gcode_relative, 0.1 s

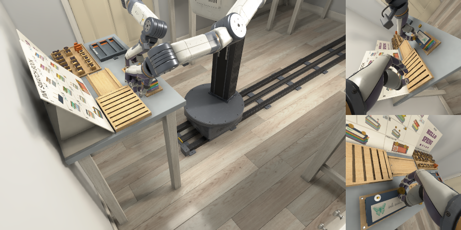R 602 -17 868, 0 1 -100, 58 -81 -1, 17, tips 12 31 124, 23 64 125, 7 63 125, -10 43 56, -22 42 51. L 731 168 938, 27 -17 -95, 23 97 -10, 13, tips 15 -33 125, 24 -60 125, 7 -61 126, -10 -40 66, -21 -39 60. Base. Camera 1077 716 1467, -46 -51 -72, -69 72 -6

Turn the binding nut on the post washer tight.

T1 G91 G1 X-0.1 Y0.4 Z-0.3 A-0.4 B0.0 C-1.8 S2.3
T1 M100 (thumb) 1.3 -0.6 -0.2
T1 M100 (middle) -0.8 -1.1 -1.0
T2 G91 G1 X0.0 Y0.0 Z0.0 A0.0 B0.0 C0.0 S13.6
